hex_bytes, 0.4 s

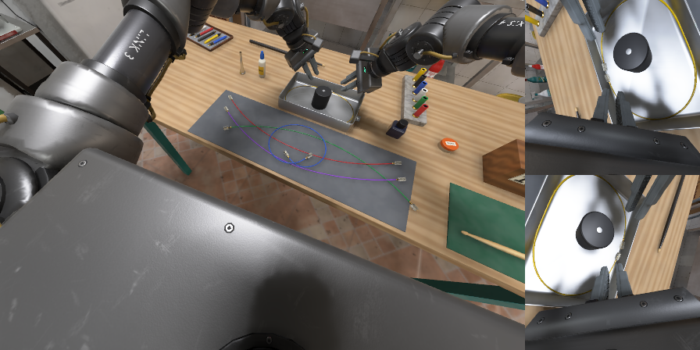R 292 408 562, -27 83 50, -11 -54 84, 14. L 187 408 625, 56 83 5, -76 53 -38, 14. Base. Camera 487, 0 89 45, 100 0 0

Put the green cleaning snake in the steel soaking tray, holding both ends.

8097E07A98087D48B0D998188327878077CB70ED91800800800
